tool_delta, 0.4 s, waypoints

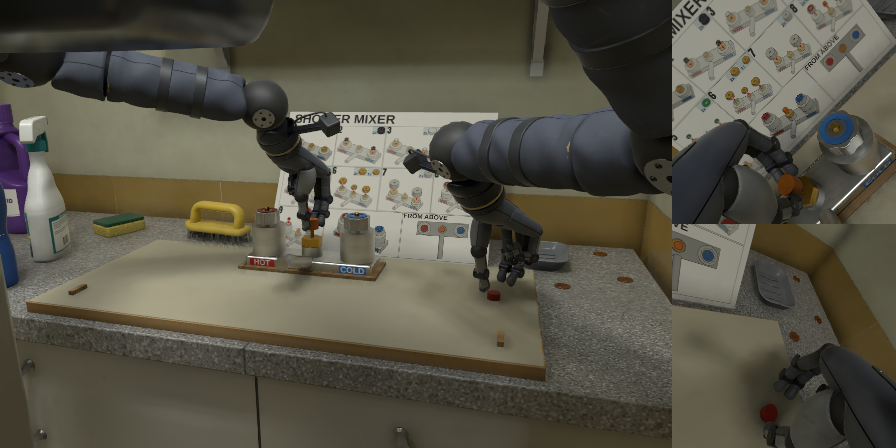R 228 285 753, 0 100 0, 83 0 56, 32, tips 15 23 125, 23 70 125, 6 70 125, -10 40 66, -21 39 60. L -43 233 904, 0 100 0, -49 0 -87, 17, tips 15 -28 125, 24 -59 125, 6 -60 126, -10 -43 56, -22 -42 51. Camera 335, 0 26 97, 100 1 0

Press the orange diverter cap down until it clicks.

R500499499500500499499t500500499i500500500m500500500l500500500 L500500489500500500518t500507500i500489500m500489500r500503505l501503504
